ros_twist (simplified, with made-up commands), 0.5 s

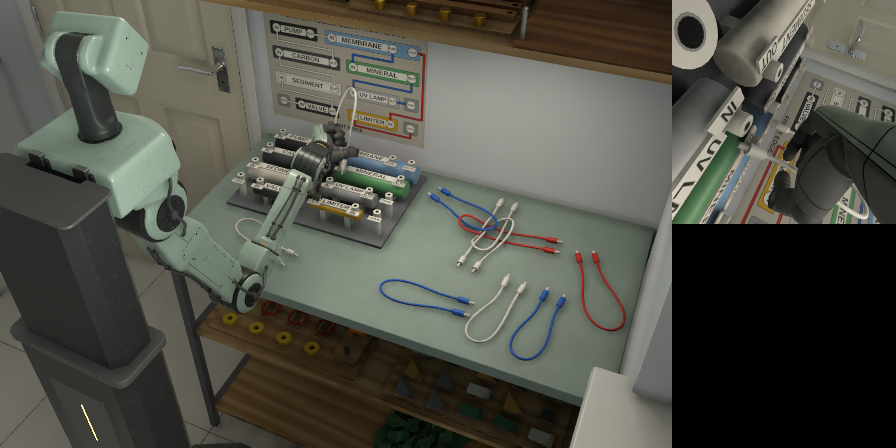R 810 -13 127, 85 -42 -33, 43 90 -4, 7, tips 22 37 129, 24 75 131, 8 52 90, -13 49 80. Base. Camera -627 -809 1249, 65 39 -65, 48 -88 -4

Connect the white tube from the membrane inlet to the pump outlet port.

twist: {linear: {x: -0.005, y: 0.002, z: -0.022}, angular: {x: -0.06, y: 0.44, z: 0.24}}
gripper: {position: 0.007}
thumb: {thumb_x: 0.000, thumb_y: 0.000, thumb_z: 0.000}
index: {index_x: 0.000, index_y: 0.000, index_z: 0.000}
middle: {middle_x: 0.000, middle_y: 0.000, middle_z: 0.000}
ring: {ring_x: 0.000, ring_y: 0.000, ring_z: 0.000}
cmd_vel: {linear: {x: 0.000, y: 0.000}, angular: {z: 0.000}}
